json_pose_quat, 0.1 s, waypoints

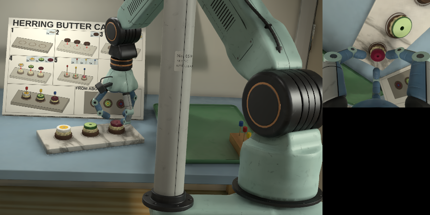R 475 285 52, 1 0 -100, 92 40 1, 47, tips 0 -32 133, 27 15 133, -27 16 133. Base. Camera -916 326 604, 93 -11 -34, -9 -99 7
{"arm": {"position": [0.475, 0.285, 0.052], "rotation": [0.001, 0.549, 0.836, 0.003], "gripper": 0.047, "thumb": [0.000, -0.032, 0.133], "index": [0.027, 0.015, 0.133], "middle": [-0.027, 0.016, 0.133]}, "base": [0.000, 0.000, 0.000]}

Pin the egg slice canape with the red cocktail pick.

{"arm": {"position": [0.448, 0.165, 0.079], "rotation": [0.000, 0.549, 0.836, -0.001], "thumb": [0.000, -0.032, 0.132], "index": [0.028, 0.016, 0.132]}}
